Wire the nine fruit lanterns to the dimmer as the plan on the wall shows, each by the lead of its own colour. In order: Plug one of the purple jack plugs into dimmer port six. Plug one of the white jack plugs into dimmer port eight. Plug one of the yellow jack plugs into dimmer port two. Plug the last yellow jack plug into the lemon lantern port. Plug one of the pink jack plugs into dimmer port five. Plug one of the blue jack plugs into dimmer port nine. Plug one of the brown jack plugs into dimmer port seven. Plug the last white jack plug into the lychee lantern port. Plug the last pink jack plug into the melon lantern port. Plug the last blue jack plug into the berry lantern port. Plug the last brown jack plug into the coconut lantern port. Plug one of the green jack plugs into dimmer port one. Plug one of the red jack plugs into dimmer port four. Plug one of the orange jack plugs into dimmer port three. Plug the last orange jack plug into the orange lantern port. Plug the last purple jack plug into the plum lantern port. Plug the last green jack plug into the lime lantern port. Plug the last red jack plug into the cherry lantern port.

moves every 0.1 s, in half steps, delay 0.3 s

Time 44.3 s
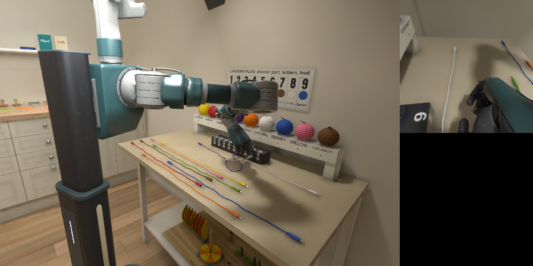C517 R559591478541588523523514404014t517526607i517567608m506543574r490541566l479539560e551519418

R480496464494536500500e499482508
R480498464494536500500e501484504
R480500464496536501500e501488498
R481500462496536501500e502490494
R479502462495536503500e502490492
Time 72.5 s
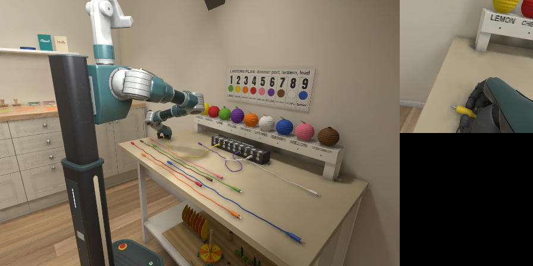C517 R442612584479589541589501546003t518534606i518560607m506543574r490540566l478539560e496540513

Rt500502498i501497498m500500498r500500498l500500498
Rt500506496i501494496m500500497r500500497l501500497
Rt500507496i501493496m500500497r500500497
Rt500508497i501493497m500500497r500500497l501501497
Rm500500497r500500497
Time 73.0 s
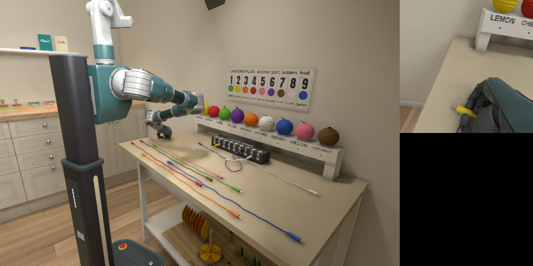C517 R442612584479589540589501546001t519535605i519557606m506543572r490540564l479539558e496540513

Rm500500497r500500497l500500498
Rt500508497i501492497m500500497r500500497l500500498
hold
R497500497m500500497r500501497l500501498
R497490497
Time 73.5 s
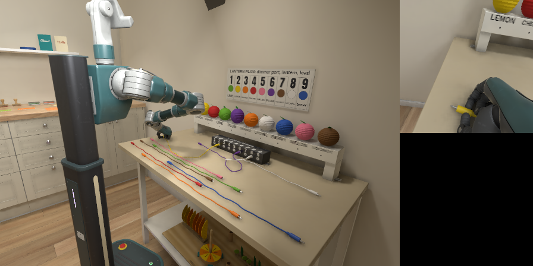C517 R442612584479589540589501546000t518536605i519557606m506544568r490540560l479540555e496540513

R498478499
R498464499t501507497i501493497m500501498r499501499l500501499
R498454499t501504498i501496498
R502440501500504500500t501503499i501497499m500501499r500502499
R506432502497510503500t500503499
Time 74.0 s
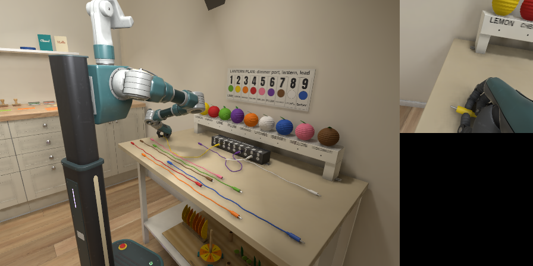C517 R442609584478589540589501546000t518536606i519557607m506544564r490541557l479541552e496539513

R513446504496520507500r500501500
R519464506497528510500
R524476510497532510500t500504498i500495498
R526478511496534511500
R526480511498536512500
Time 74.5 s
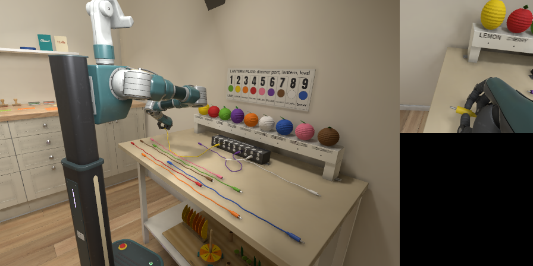C517 R445594585480589541594506533001t518535606i519557608m506545563r490543556l478542551e499532513

R527480509498536512500
R527480509498534512500
R526478511500534513500
R526480511501536511500
R526482511501536511500
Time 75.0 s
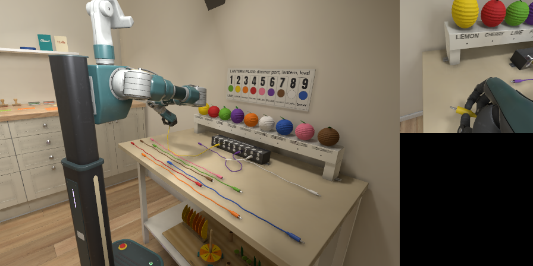C517 R452590588484588545599516505001t518535606i518557608m506545563r490543556l478542551e498532514

R528484511503536511500
R530484512505534512500
R534488511505534512500
R536492514505536512500
R537494514505536510500
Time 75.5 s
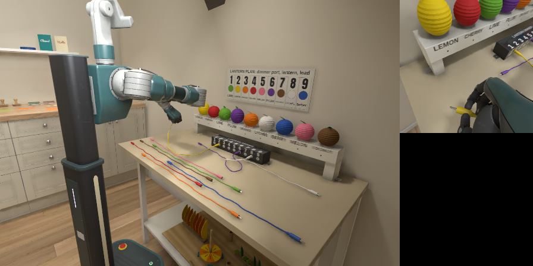C517 R461585591489586550592527473001t518535606i518557608m506545563r490543556l478542551e498532514

R539496517507534511500t502504499m500500501
R541498516507534511500
R545500517508536509500
R555508518510534508500
R566518517510530508500
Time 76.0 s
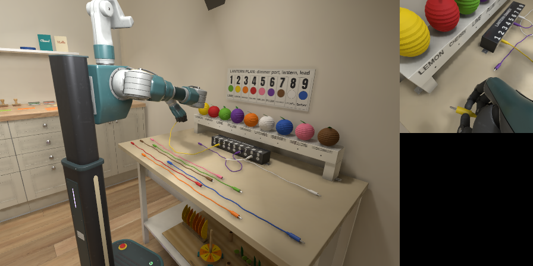C517 R472583596497582557576539447001t518535606i518556608m506545563r490543556l478542551e497533514

R567524513506524506500
R558522510505516504500
R535514507502508501500
R515504505
R501498504
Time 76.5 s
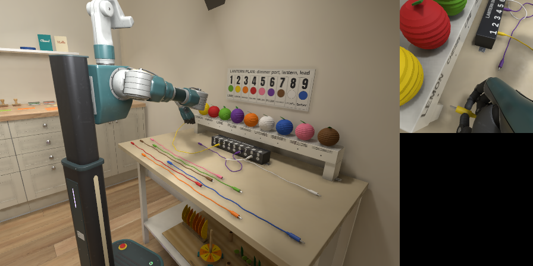C517 R488587600508579561556547432001t519535607i518556608m506545564r490543556l478542551e498535513

R499498502
R500498500
hold
R498498499
hold
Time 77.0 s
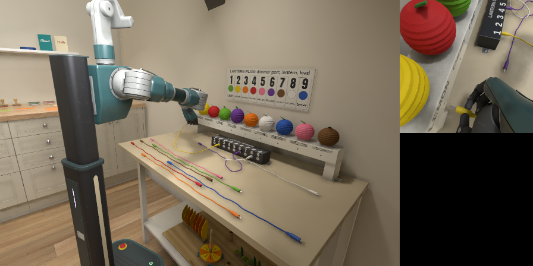C517 R492589602509579561555548431001t519535607i518556608m506545564r490543556l478542551e498535513

hold
hold
R496498499
hold
R496498499
R496498499
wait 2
R501496503
R505496504
R506496506
R506498506
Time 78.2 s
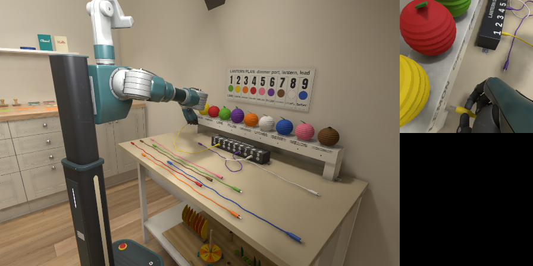C517 R492588602509579561555548431001t519535607i518556608m506545564r490543556l478542551e498535513

R506498506
R504498506
hold
hold
hold
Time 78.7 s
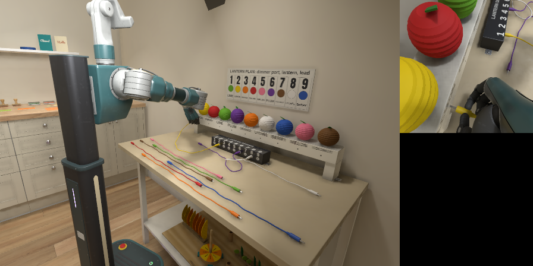C517 R495588604509579561555548431001t519535607i518556608m506545564r490543556l478542551e498534513

R500500500t500507497i501493496r500500501
Rt500511494i502490493
R502498501500504500500t501512494i502489493r499500500
R501498503500508500500m500500499r500500499
R505496504500510500500t502513493i503487492
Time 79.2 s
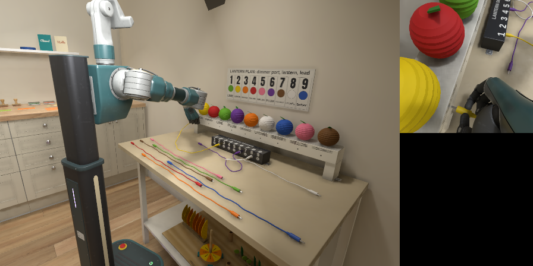C517 R495588604509579561555548431000t518535606i518556608m506545564r490543557l478542551e497534514

R509496505500510500500t502516491i503485490
R514496509502510501500t503518489i504483488
R517498514502510501500t503520487i504481486
R520496517501508498500t505522486i505479484
R524496518t505522486i505478483
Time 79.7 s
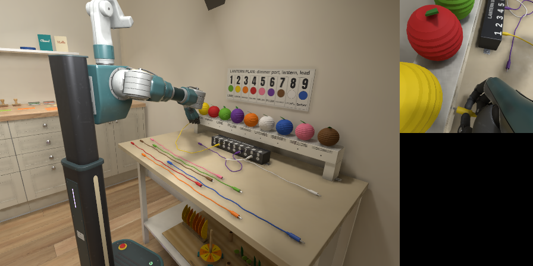C517 R496588605513579560550548427000t517536606i519557608m506545563r490543556l478542551e496534515

R522496518t505522486i505478484
Rt504517490i504482489
R511496506502498501500t502506497i501493497
R508498502502494501500t501499500i500499500
R508498502500492500500t502498500i500501500
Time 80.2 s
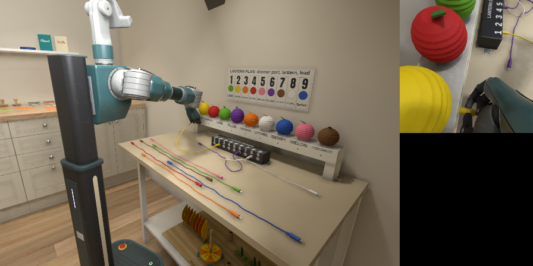C517 R498588607515579560547547425000t514537605i518558608m506545563r490543556l478542551e492533518

R500498500500492500500t502498501i500502500
R493498496500492500500t501497501i500503499
R490498491500492500500t500494500i499507499m500500502r500499501l500499501
Rt501492502i499507500m500499506r500499504l500500503
R495498496t502496500l501498505
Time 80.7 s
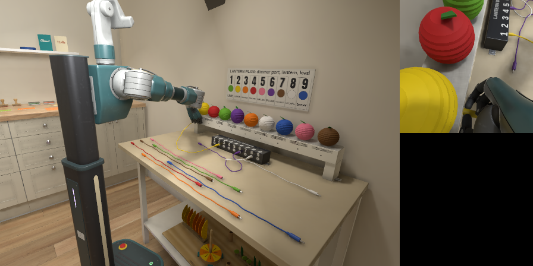C517 R499588608511578561551548429003t515534606i518560608m506545563r490543556l478542551e495533516

Rt502499500i500501500m500500506r500499507l500499503
Rm500500506l501498503
R497496497r500499504l501499503
R496482492
R497464484r500500501l500500502
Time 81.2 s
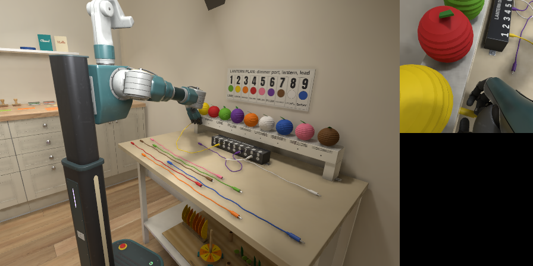C517 R498588607510578561552548430012t517528606i517566608m506544570r490541563l478540556e496533515

R498446468501502498500
R497440451499506497500l500500501
R495454431495514496500e531498470
R494474416493520496500t500498501i500501500e534494467
R494492403493526496500e540478462
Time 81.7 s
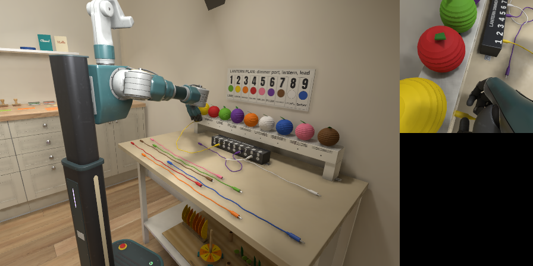C517 R498579602511578561552548429012t517528606i517566608m506544574r490540566l479539559e499531513

R499498394491530495500e543460457
R504506390489534496500e538450462
R508510391488534498500e533452462
R514514393488534498500e533450458
R518516392488536498500e528452459
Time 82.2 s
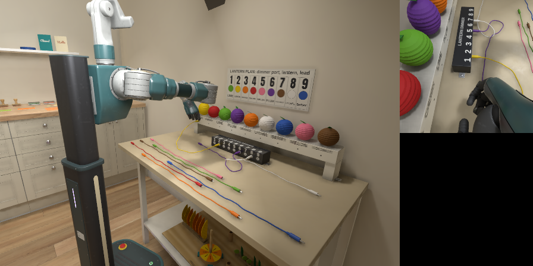C517 R499575577527581553538542417014t517526607i517567608m506544574r490540566l479539559e510525503

R520516393488536498500
R520516395487536500500
R518520392485536499500
R520516395487536500500
R520516395487536500500
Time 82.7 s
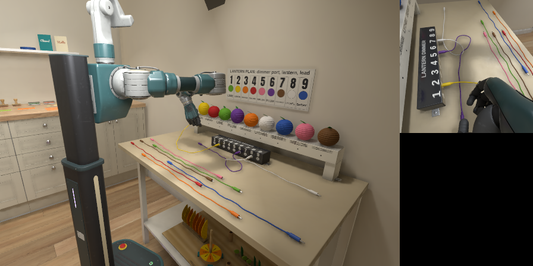C517 R504578548542584534510533406014t517526607i517567608m506544574r490540566l479539559e518514491

R520516395487536502500
R520514395489536503500
R520516395489536503500
R521516396488536505500
R521516396488534505500
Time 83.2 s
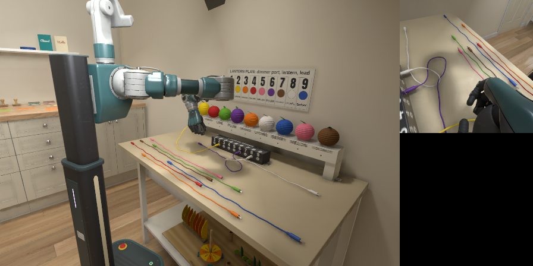C517 R510583519548587509479522405014t517526607i517567608m506544574r490540566l479539559e525518474

R520516395490534505500
R519516397490534505500
R519518397490536505500
R520524399490534505500
R517536402491532508500e491480430
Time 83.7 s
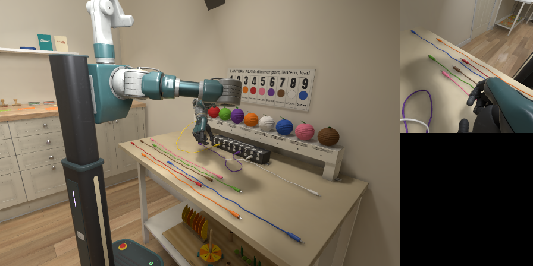C517 R516587490544589486449512415014t517526607i517567608m506544574r490540566l479539559e528520450

R515546410494528506500e492472447
R511546428494524504500
R508540444496518505500
R504524468497510503500
hold
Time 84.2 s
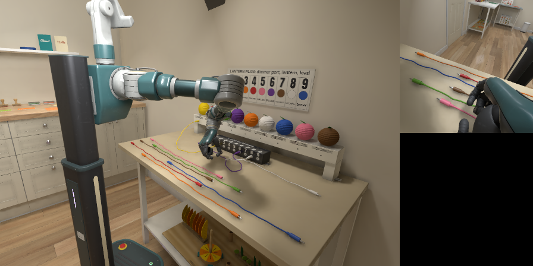C517 R521598462531589467425501434014t517526607i517567608m506544574r490540566l479539559e525516428

hold
hold
hold
hold
R502514480t500502499i500499499
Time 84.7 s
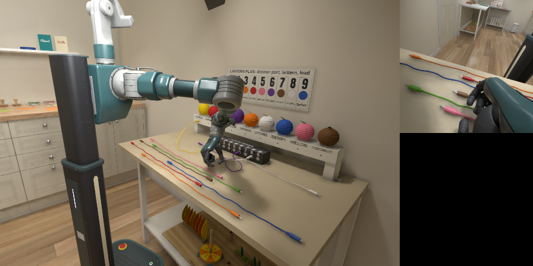C517 R521601458528589464422499437014t517526607i517567608m506544574r490540566l479539559e525517426

R507530465t501505498i501496498m500500499r500500499l500500499
R509538461t500501499i500499500m500500501r499500500l501500500
R508540469t500503499i500497499m500500499r500500499l500500499
R502534482t501506498i501494498m500500497r500500497l500500498
R500526494t500499501i500500501m500500501r500500501l500500501
R496514499t500502500i500498500m499500500r500500501l501500500
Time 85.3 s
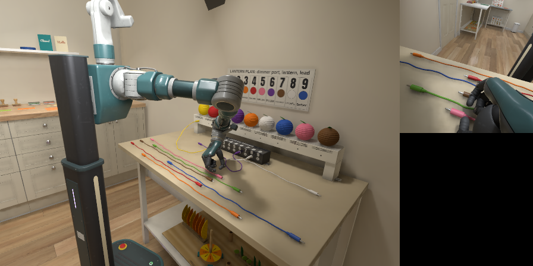C517 R523606453528589464422499437010t517529605i518565607m506544574r490540565l479539559e524518424

R498504499503500499500t500497502i499503503m500500502r500500502l500500502
R498504499t500503501i499498503m500500501l500500501
Rt500504501
Ri500498502
Rt500503500i499503502
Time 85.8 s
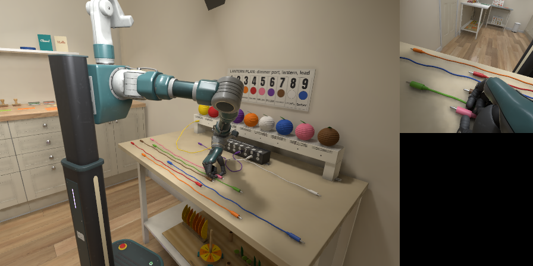C517 R524612450528589464422499437006t517532606i519561605m506544573r490540565l479539559e524519425

Rt500498499i500501501
Rt500502498i500498500m500500499r500500499l500500499
Rt501505497i501494499m500500497r500500497l501500497
Rt501508496i501493498
Ri501493498m500500497r500500497l501501497
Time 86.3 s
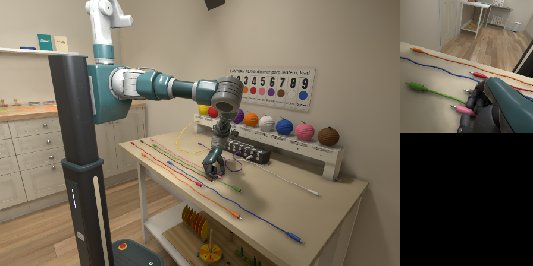C517 R523612450528589464422500437002t518535607i519560606m506543574r490540566l479539560e524519424

Rm500500497r500500497l501500497
Rm500500497r500500497l500500498
Rm500500497r500500497l500500498
Ri501492498m500500497r500500497l500500498
R501502503m500500497l500501498
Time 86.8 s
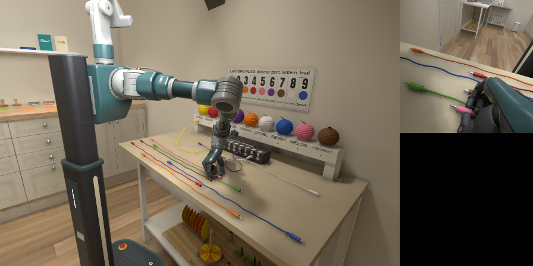C517 R523612450528589464422500437000t518537605i519559606m506544570r490540562l479539556e524519424

R501492503
R501478503t500507497m500501497r500501498l500501499
R498464499
R496454501t500508496i501492496l500501499
R496444505498494499500r499501499
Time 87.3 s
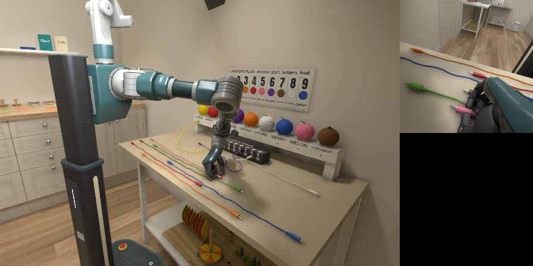C517 R524611450528589465422500437000t518536605i519558607m506544565r490540558l479540553e524519424

R502440513497486501500
R505458525497478501500
R507480532497470501500i502491496r500502499
R507494538497466501500
R508498540497464503500
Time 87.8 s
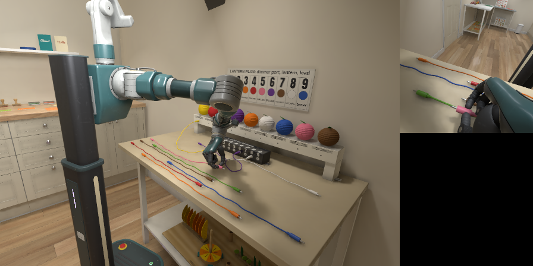C517 R524599452530589466425499433000t518536606i518558607m506545563r490542556l478541551e522517419

R508500540496462501500
R508500539496462501500
R508498539497464501500
R508498539497464501500e509494537
R508498539496464501500
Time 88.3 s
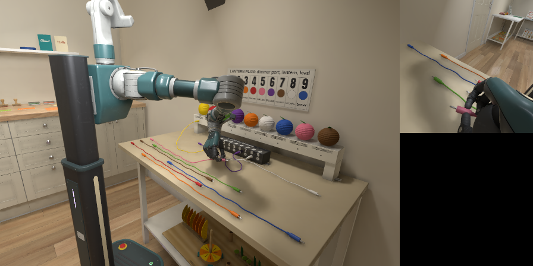C517 R527596462537589474449496414000t518536606i519558608m506545563r490543556l478541551e525517428

R508498539496462499500
R508498539496462499500
R508500539497464501500
R508500539497464501500
R508498539496462499500
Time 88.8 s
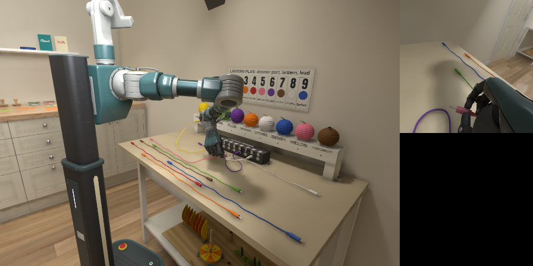C517 R531596473543589485481493402000t518536606i519558608m506545563r490543556l478541551e527517438

R510498539496462499500
R510498539496464499500
R508498539496464499500
R508498539497462497500
R510502541499462497500
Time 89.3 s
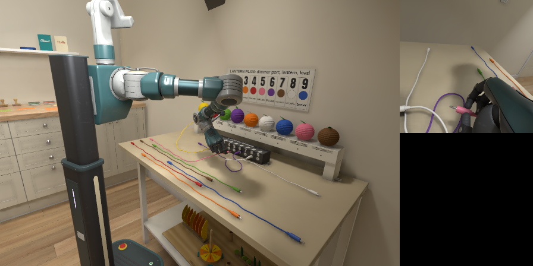C517 R534596484546589497515489402000t518536606i519558608m506545563r490543556l478541551e528516445

R512508546499464497500e501492523
R516526556497468497500t502509496
R517540563497472497500
R515546557498478499500
R510540545500486500500
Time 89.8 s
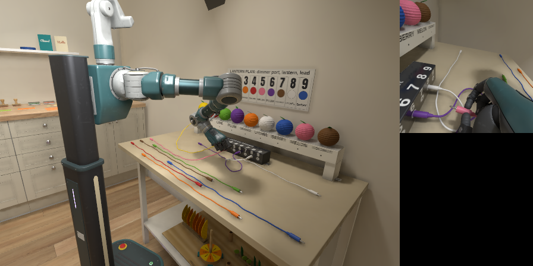C517 R537597496546588511547486413000t518536606i519558608m506545563r490543556l478541551e528515451

R508522526
R505506510
R503498503
R501498503
hold
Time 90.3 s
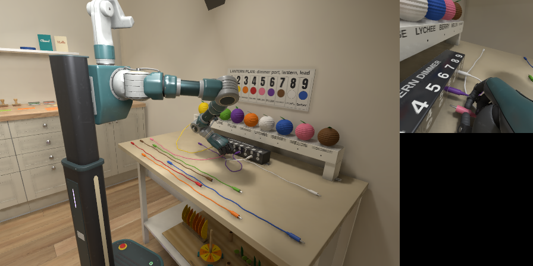C517 R541607510544588517561484422000t518536606i519558608m506545563r490543556l478541551e527519463

R498500499500498500500
hold
hold
R501496504
R504496508
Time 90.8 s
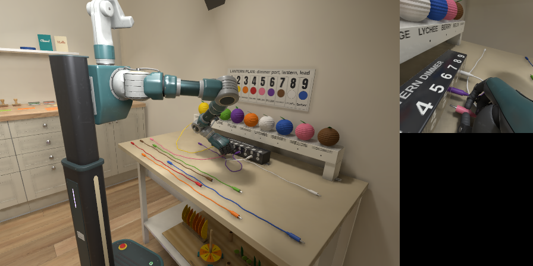C517 R542608510544588517562485423000t518536606i519557608m506545563r490543556l478541551e527519463

R506496508
R506498508
R506498508
R506498506
hold
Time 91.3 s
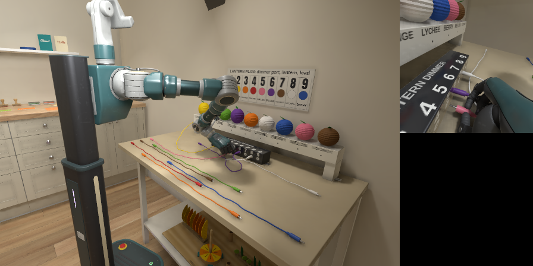C517 R543607512544588517562484423000t518536606i519557608m506545563r490543556l478541551e527519463

hold
hold
R499498502t502514492i502486491m500500501r500500501
R501498504500502500500t503522485i504480484
R503496505500504500500i504479484
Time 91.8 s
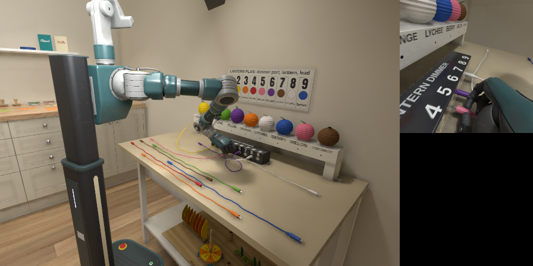C517 R545607513544588517562484423000t518536606i519558608m506545563r490543556l478541551e527519464

R503496503500506500500t504524484i505478483m500500499
R505494504501508498500r500500499
R508494507501510498500
R513496511500510500500
R517496514500510500500
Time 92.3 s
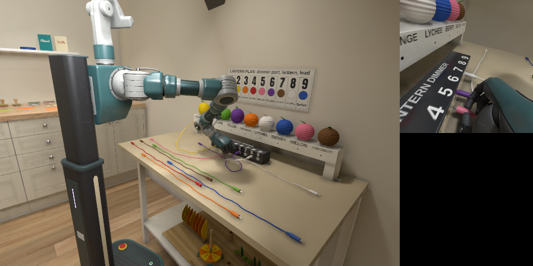C517 R545607513544588516559485421000t517537606i518558608m506545563r490543557l478541551e527519465

R522496518501508498500
R525496521
R518498514
Rt506517489i504482488
R512494508503498499500t502506497i501493497
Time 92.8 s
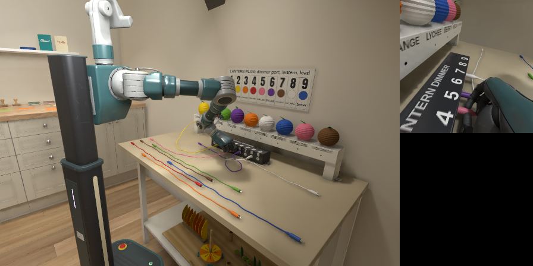C517 R548607515545588512553484417000t514537605i518558608m506545563r490543556l478541551e526519468

R509494505503496499500t501499500i500501500
R505496504500494500500t502498500
R498498499500494500500t502498500i500502500
R494498494500492500500t501497501i500503500
R490498492500492500500t500496501i499504500
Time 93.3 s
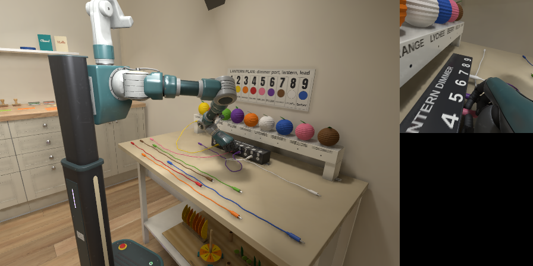C517 R549606517546588514555485418000t513536605i518558609m506545563r490543556l478541551e526519468

R491498495t500497500
R495498496500498500500t501499500m500499504r500499504l500499502
Rt502499500m500498507l501498505
Ri500500499m500499508r500498507
R496496499t502499500m500500506
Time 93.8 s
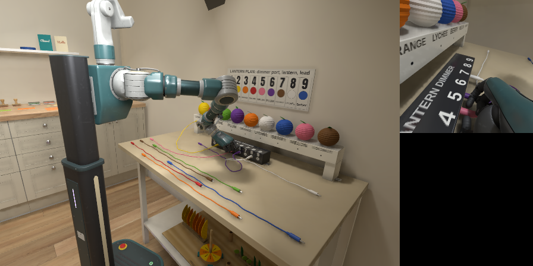C517 R548606516544588516559485421007t514532606i518563609m506545563r490543556l478541551e527519466

R494482498t501499501m500501504r500500503l500500502
R490466497m500500502r500500502
R487448496m500500502r500500502l500500502
R481434494
R480424489l500500502e502464473
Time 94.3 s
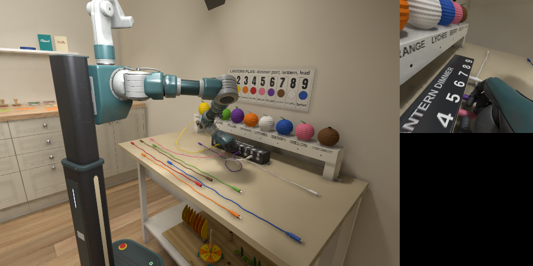C517 R548604515544588516560485421007t517531606i518563608m506543573r490541564l479539557e527518465

R480422483t501497500i500503500
R480430479t500495500i499504500r500499501
R482444477t500496500
R490466486i500502500
hold
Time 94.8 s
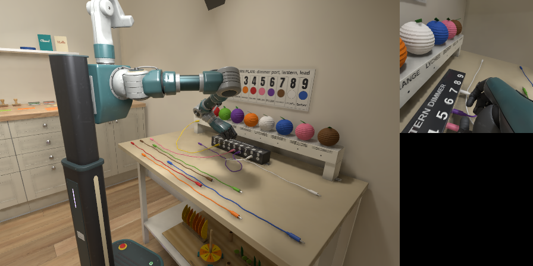C517 R543584512544588517560485421011t517528607i517566608m506543574r490541566l478539559e528509455

hold
hold
hold
B497496500
B492489500
